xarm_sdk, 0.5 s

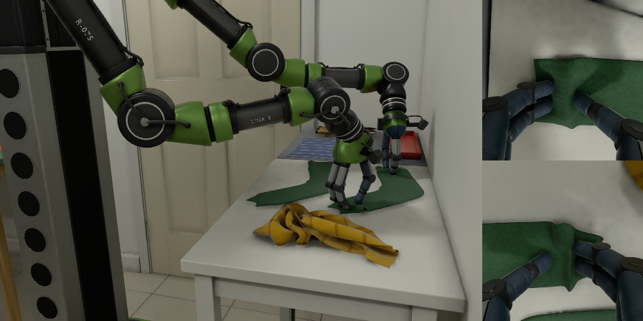R 599 45 818, 1 1 -100, -68 -73 -1, 23, tips 0 -20 145, 12 20 146, -12 20 146. L 682 321 818, 0 1 -100, 17 -99 -1, 22, tips 0 21 145, 12 -18 146, -12 -19 146. Base. Camera 659 -854 1154, -31 91 -27, 95 32 -4
right.set_servo_cartesian([598.8, 45.4, 817.5, -179.5, -0.1, -43.1])
right.set_gripper_position(156)
right.move_thumb(0.0, -19.9, 145.1)
right.move_index(11.5, 20.1, 146.1)
right.move_middle(-11.5, 20.4, 145.9)
left.set_servo_cartesian([682.0, 320.8, 817.6, -179.6, -0.3, 9.8])
left.set_gripper_position(151)
left.move_thumb(0.0, 21.0, 144.8)
left.move_index(11.5, -18.3, 146.3)
left.move_middle(-11.5, -18.6, 146.2)
base.move(0.0, 0.0, 0.0)

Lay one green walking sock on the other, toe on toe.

right.set_servo_cartesian([603.2, 50.0, 813.4, -179.7, 0.0, -43.2])
right.set_gripper_position(50)
right.move_thumb(0.0, -10.1, 145.7)
right.move_index(11.5, 13.3, 146.7)
right.move_middle(-11.5, 14.3, 146.6)
left.set_servo_cartesian([682.1, 314.2, 813.3, -179.6, 0.1, 9.9])
left.set_gripper_position(71)
left.move_thumb(0.0, 15.3, 145.6)
left.move_index(11.5, -11.2, 147.1)
left.move_middle(-11.5, -11.6, 147.1)
base.move(0.0, -0.1, 0.0)
